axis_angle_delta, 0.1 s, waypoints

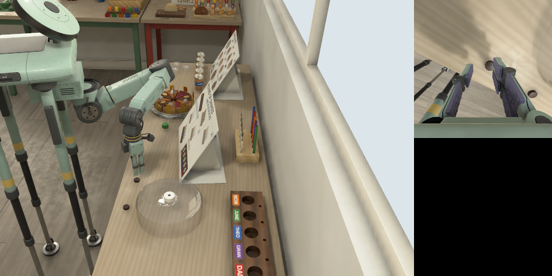R 400 -286 56, 0 1 -100, 26 -97 -1, 38. Base. Camera 369 -1531 1045, 21 80 -57, 97 -24 2

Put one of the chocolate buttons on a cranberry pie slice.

position: -0.7 -1.9 -0.4; rotation: -1.00 0.03 0.03 0.7; gripper: 3.9
base: 0.0 0.0 0.0
